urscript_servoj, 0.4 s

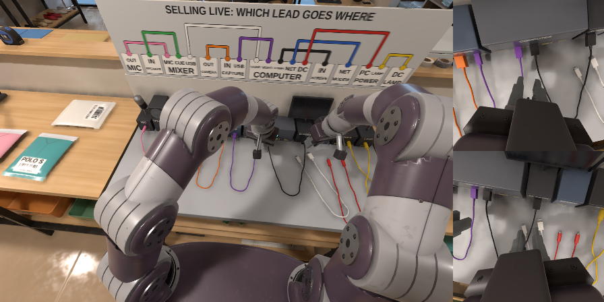R joints 12 12 25 93 19 34 -46, 509 -241 104, 31 12 -94, 35 -94 0, 18. L joints -32 25 24 79 -8 33 18, 510 -71 75, 32 -12 -94, -33 -94 0, 22. Torso joints 640. Base. Camera 17 7 649, 61 7 -79, 11 -99 0
servoj([0.2041, 0.2097, 0.4342, 1.6297, 0.3286, 0.5992, -0.8101]) # right
rq_move(206) # right
servoj([-0.5540, 0.4280, 0.4201, 1.3874, -0.1312, 0.5673, 0.3116]) # left
rq_move(194) # left
set_torso([0.640])
set_base([0.000, 0.000, 0.0000])

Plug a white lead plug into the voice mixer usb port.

servoj([0.2908, 0.0916, 0.4864, 1.7822, 0.2774, 0.6412, -1.0087]) # right
servoj([-0.6033, 0.4684, 0.4025, 1.3412, -0.1441, 0.5946, 0.3407]) # left
